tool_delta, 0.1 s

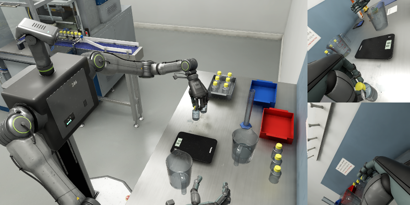R 149 865 579, 39 0 92, 92 0 -39, 77, tips 18 8 148, 25 103 149, 5 104 149, -15 104 145, -33 106 130. L 164 978 1171, 0 100 0, -37 0 93, 16, tips 18 -38 148, 25 -73 148, 4 -72 148, -15 -68 145, -32 -70 130. Camera 1073, -5 62 78, 100 8 0

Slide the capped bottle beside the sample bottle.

R500501499500500500501t500500500i500500500m500500500r500500500l500500500 L500499501500500500485t501479493i498512495m501509496l500500500
